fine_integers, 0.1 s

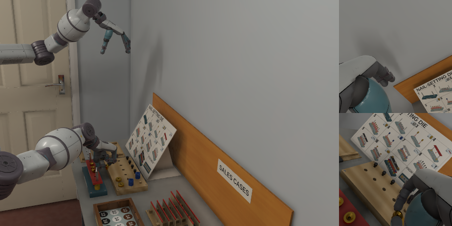R 635 -239 99, 7 1 -100, 97 24 7, 4, tips 24 40 133, 28 74 136, 9 56 79. L 800 131 588, 0 0 -100, -100 0 0, 119, tips 22 14 152, 30 -130 154, 6 -130 154. Base. Camera 236 -1608 888, 44 83 -34, 89 -45 5
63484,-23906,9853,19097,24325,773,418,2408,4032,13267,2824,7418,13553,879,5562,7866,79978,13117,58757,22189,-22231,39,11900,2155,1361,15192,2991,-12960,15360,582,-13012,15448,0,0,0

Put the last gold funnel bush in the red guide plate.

59487,-24434,9759,19419,24220,662,0,2620,5383,12685,2968,6074,12846,882,5481,7933,80028,13125,58709,22195,-22232,27,11900,2155,1360,15192,2991,-12959,15360,582,-13012,15448,-4,3,0
